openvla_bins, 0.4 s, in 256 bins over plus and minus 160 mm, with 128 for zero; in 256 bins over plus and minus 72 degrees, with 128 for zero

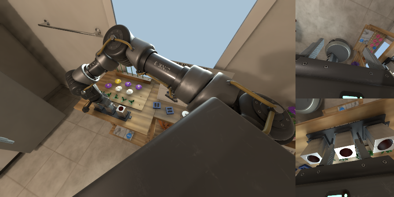R -268 54 658, 6 45 89, -93 -29 21, 55. L -605 231 384, 0 59 81, 24 -78 57, 110. Base. Head -34 54. Camera 649, 0 -59 -81

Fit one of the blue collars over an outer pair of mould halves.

129 118 115 128 128 128 127 128 128 128 128 128 128 255 128 128 128 128 128
